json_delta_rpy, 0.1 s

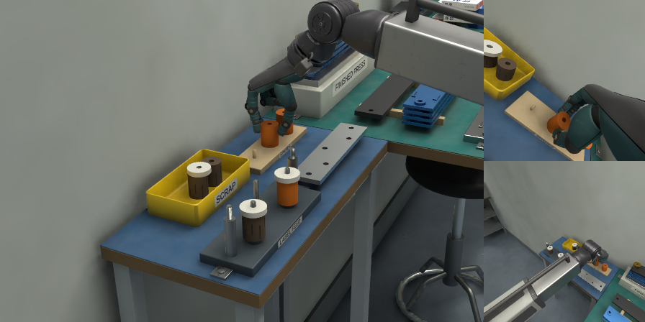R 788 119 48, 0 0 -100, 96 29 0, 28, tips 15 26 122, 24 69 123, 6 69 123, -9 31 78, -18 32 70. Base. Camera -22 962 575, 65 -61 -45, -70 -71 -4

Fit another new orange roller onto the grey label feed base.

{"arm": {"grip": 0.28, "thumb": {"thumb_x": -0.3, "thumb_y": -1.1, "thumb_z": 0.1}, "index": {"index_x": 0.8, "index_y": 1.8, "index_z": 0.0}, "middle": {"middle_x": 0.0, "middle_y": 2.8, "middle_z": 0.0}}}
